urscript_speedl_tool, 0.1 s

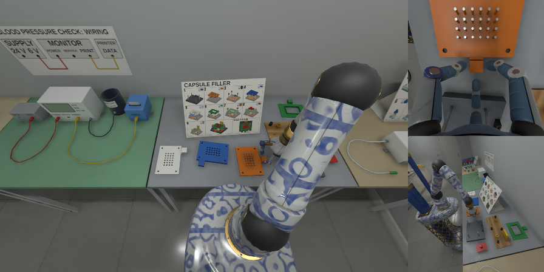R 315 713 371, -20 98 -1, 45 10 88, 41, tips 0 -29 147, 25 15 147, -24 14 147. Base. Head 0 55. Camera 750, 0 82 57, 100 0 0

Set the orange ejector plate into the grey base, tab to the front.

speedl(in_tool([-0.009, 0.003, 0.062, 0.00, 0.00, 0.00]), a=5)
rq_move(180)
set_thumb([0.000, 0.000, 0.000])
set_index([0.000, 0.000, 0.000])
set_middle([0.000, 0.000, 0.000])
set_base([0.000, 0.000, 0.00])
set_head([0.00, 0.00])
